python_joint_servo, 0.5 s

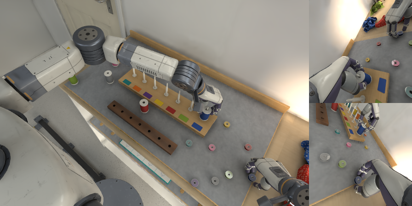R joints 15 84 -23 100 107 -53 -42, 478 -431 25, 1 0 -100, 71 70 0, 31, tips 15 24 125, 24 70 126, 6 70 126, -10 40 66, -21 39 59. L joints 91 1 -95 76 71 -55 38, 571 -180 83, -1 0 -100, -71 71 0, 28, tips 15 -25 124, 24 -67 126, 6 -68 125, -10 -43 56, -22 -41 51. Torso joints 657. Camera 167 -262 672, 43 37 -82, 63 -78 -2
right.servo_j([0.260, 1.469, -0.402, 1.744, 1.863, -0.922, -0.732])
right.gripper.move(0.031)
right.move_thumb(0.015, 0.024, 0.125)
right.move_index(0.024, 0.070, 0.126)
right.move_middle(0.006, 0.070, 0.126)
right.move_ring(-0.010, 0.040, 0.066)
right.move_little(-0.021, 0.039, 0.059)
left.servo_j([1.593, 0.009, -1.656, 1.330, 1.236, -0.954, 0.672])
left.gripper.move(0.028)
left.move_thumb(0.015, -0.025, 0.124)
left.move_index(0.024, -0.067, 0.126)
left.move_middle(0.006, -0.068, 0.125)
left.move_ring(-0.010, -0.043, 0.056)
left.move_little(-0.022, -0.041, 0.051)
torso.move(0.657)

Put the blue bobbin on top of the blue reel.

right.servo_j([0.260, 1.469, -0.402, 1.744, 1.864, -0.922, -0.733])
right.gripper.move(0.004)
right.move_thumb(0.015, 0.029, 0.124)
right.move_index(0.024, 0.062, 0.126)
right.move_middle(0.006, 0.058, 0.126)
left.servo_j([1.609, 0.010, -1.642, 1.332, 1.252, -0.972, 0.664])
left.gripper.move(0.044)
left.move_thumb(0.015, -0.017, 0.125)
left.move_index(0.024, -0.077, 0.125)
left.move_middle(0.006, -0.077, 0.125)
left.move_ring(-0.010, -0.041, 0.060)
left.move_little(-0.021, -0.038, 0.054)
